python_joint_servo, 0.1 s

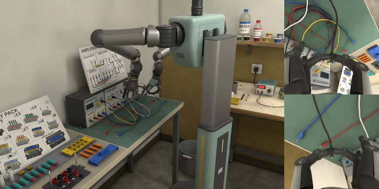R joints 74 23 -109 96 -60 -31 90, 503 -77 78, 25 2 -97, 34 93 10, 5, tips 0 -13 128, 23 78 145, 0 10 131, -23 78 145. L joints 92 46 -126 134 -77 -32 143, 357 286 166, 16 23 -96, -81 59 1, 5, tips 0 13 128, 23 -77 145, 0 -10 131, -23 -78 145. Torso joints 926. Base. Camera -892 1245 815, 70 -61 -36, -66 -75 -3
right.servo_j([1.285, 0.393, -1.907, 1.672, -1.039, -0.545, 1.575])
right.gripper.move(0.005)
right.move_thumb(0.000, -0.013, 0.128)
right.move_index(0.023, 0.078, 0.145)
right.move_middle(0.000, 0.010, 0.131)
right.move_ring(-0.023, 0.078, 0.145)
left.servo_j([1.611, 0.795, -2.202, 2.337, -1.340, -0.563, 2.494])
left.gripper.move(0.005)
left.move_thumb(0.000, 0.013, 0.128)
left.move_index(0.023, -0.077, 0.145)
left.move_middle(0.000, -0.010, 0.131)
left.move_ring(-0.023, -0.078, 0.145)
torso.move(0.926)
base.move(0.000, 0.000, 0.000)

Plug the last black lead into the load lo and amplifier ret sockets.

right.servo_j([1.311, 0.327, -1.949, 1.564, -0.918, -0.434, 1.275])
right.gripper.move(0.000)
right.move_thumb(0.000, 0.005, 0.115)
right.move_middle(0.000, -0.018, 0.108)
left.servo_j([1.692, 0.695, -2.180, 2.290, -1.309, -0.467, 2.252])
left.gripper.move(0.000)
left.move_thumb(0.000, 0.000, 0.120)
left.move_index(0.023, -0.075, 0.146)
left.move_middle(0.000, 0.012, 0.116)
left.move_ring(-0.023, -0.075, 0.146)
torso.move(0.931)
